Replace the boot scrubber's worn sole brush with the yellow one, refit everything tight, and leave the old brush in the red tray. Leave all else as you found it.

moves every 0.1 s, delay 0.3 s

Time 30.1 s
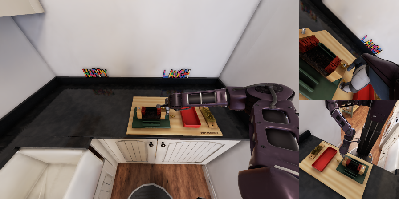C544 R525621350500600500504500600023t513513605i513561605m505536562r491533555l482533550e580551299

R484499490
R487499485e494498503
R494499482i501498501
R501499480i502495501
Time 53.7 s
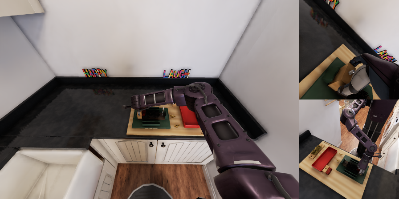C544 R482630356500600500504500600058t513505605i520576606m505575605r492534555l482533550e541560312

Rt500499500i500496500
Rt501512499i500495500m500493499r500500499
Rt502527496i499488499m499485497r500500497l501500498
Rt503539490i499482498m499481495
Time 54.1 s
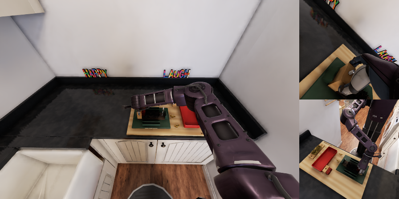C544 R482630356500600500504500600052t513507605i520572606m505572606r492534555l482533550e541560312

Rt503537490i499482497
R499491499t503538489i499480497m500480495r500500498l500500498
R499476499r500500498
R500461499r499500498l500500498
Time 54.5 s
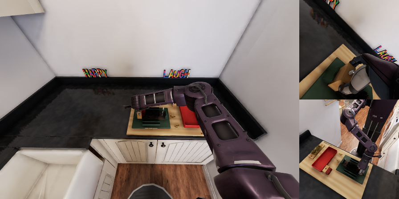C544 R482630356500600500504500600049t513509605i520571605m505571605r492534553l482533548e541560312

R500455499r499500498l500501498
R499454499e505467498
R499455499t502537489r500501498l500501498e500463497
R505461504500500500500e504468496
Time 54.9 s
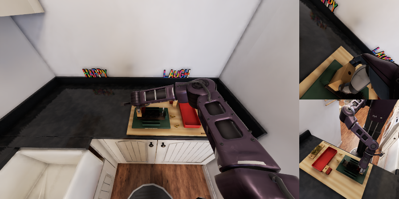C544 R482622356500600500504500600049t513509605i520571605m506571605r492534551l482533546e542555312

R515472514e511480496
R527485525r500501499l500501499
R538495534
R542505537
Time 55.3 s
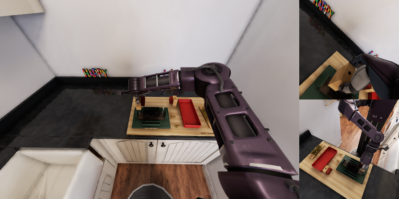C544 R483604357500600500504500600049t513509605i520570605m506571605r491535548l482534544e544541311

R542512537e519518499
R541520536e513524501
R538527534
R533536530
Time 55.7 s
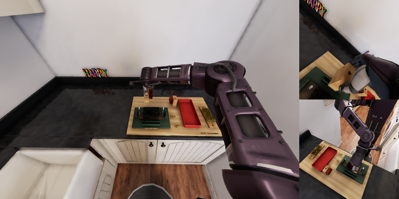C544 R496601369500600500504500600049t512509605i520570605m506571605r492536548l481535543e551541310

R527543524
R519549517
R511551510
R504544504
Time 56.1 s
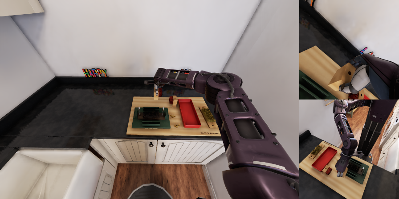C544 R513612383500600499504501600049t512509605i520570605m506571605r492536548l481535543e555551310

R500529500
R498515499
R498507498
R498503499
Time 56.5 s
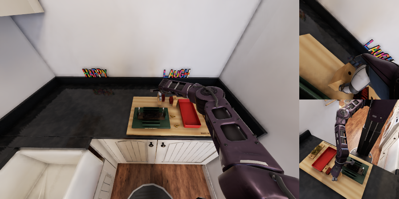C544 R519631389500600500504500600049t512509605i520570605m506571605r492536548l481535543e550564310

hold
hold
R499499498
hold
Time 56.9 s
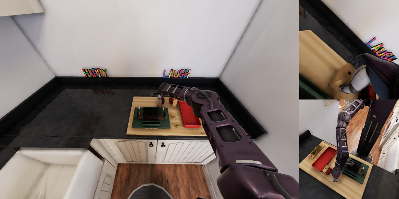C544 R519636389500600500504500600049t512509605i520570605m506571605r492536548l481535543e548568310

Rt504537489r500501499
Rt503529494i498485498m500484497
R499500499t501510499i499495500m500495499r499500500
Rt499499500i500501500m500501500r500499501
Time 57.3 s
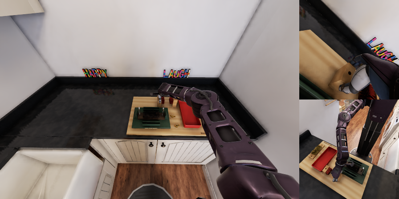C544 R519636389500600500504500600049t512509605i520570605m506571605r492536548l481535543e548568310

Rt499497500i501503500m500503500
R499499499t500496500i500505500m500505500
R499498499t500487499i500512500m500512500r500499502l501498502
R499495499t500491500i500508500m500508500r500499505l500499502
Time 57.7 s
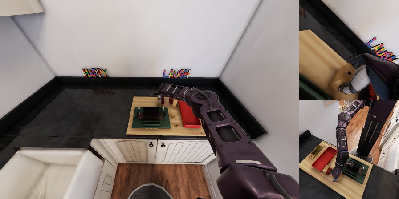C544 R519636389500600500504500600051t513508605i520571606m506572605r491536547l481535543e548568310

R499483498t500496500i500502500m499502500l500498505
R499470497l500499503
R495461491t500502500r500500502
R491460482r500500502l501500501
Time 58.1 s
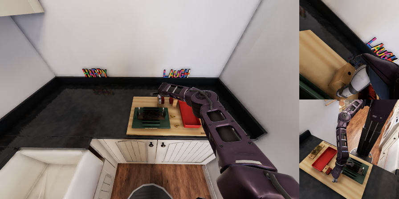C544 R519636389500600500504500600072t513497604i520582606m506582606r492534550l482534544e548567310

R485466471l501500502
R481475463r500500502
R478484457
R477490455l500500501
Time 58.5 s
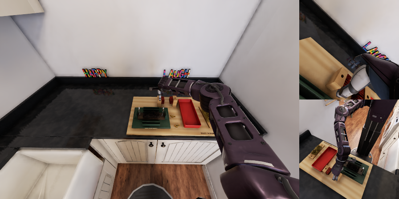C544 R517622386500600500504500600069t513498605i520580606m505580606r492534554l482533548e555558310

R477495455
R478500458
R481505466
R486509475
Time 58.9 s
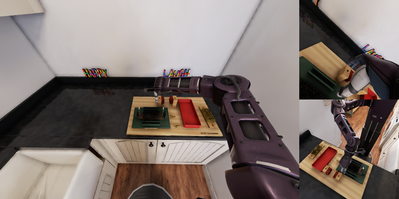C544 R509615370500600501504499600068t513499605i520580606m505580606r492534555l482533549e561550308

R493509486
R497507494
R499504498
R499502499
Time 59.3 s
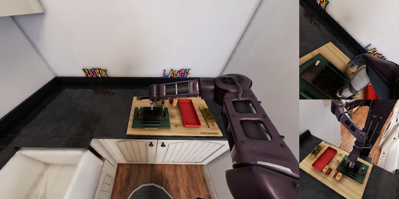C544 R502616357500600500504500600068t513499605i520580606m505580606r492534556l482533550e561550308

hold
hold
R499514499t500502500i500498500m500498500
R499528499t500509501i500497501m500496500r500500499
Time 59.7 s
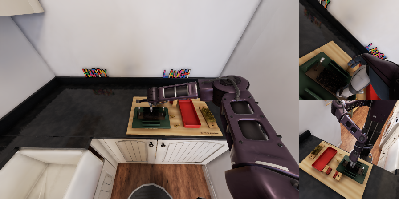C544 R501618355500600500504500600068t513499605i520580606m505580606r492534556l482533550e560551308

R499540499t500502500i500498500m500498500r500499500
R499541499t500511500i500496500m500495499r500500499l500500499e492523501
R499538499t500497499i500500499m500501500r500500501l500500501
R499529499
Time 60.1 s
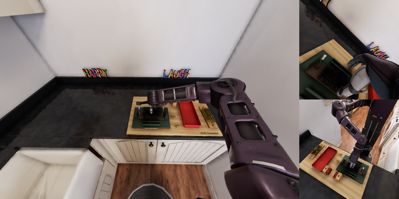C544 R501624356500600500504500600064t513501605i520578606m505578606r492534555l482533550e559555309

R499519498l500500501
R499509499
Rt500499500r500500499
R499500499
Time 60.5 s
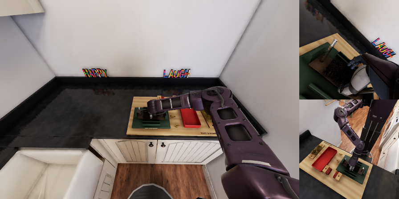C544 R501639356500600500504500600060t513504605i520577606m505577605r492534556l482533550e556563309

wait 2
Rt500506500i500495500m500495500
hold
Rt500506500i500495500m500495500
Rt500505500i500495500m500495500
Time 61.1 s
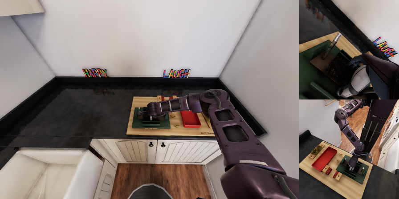C544 R501641356500600500504500600064t512501604i520578605m505578606r492534555l482533551e556565309

Rt500505500i500495500m500495500
Rt500505500i500495500m500495500
Rt500501500i500499500m500499499
Rt501515498i499494499m500493498r500500499l501500499
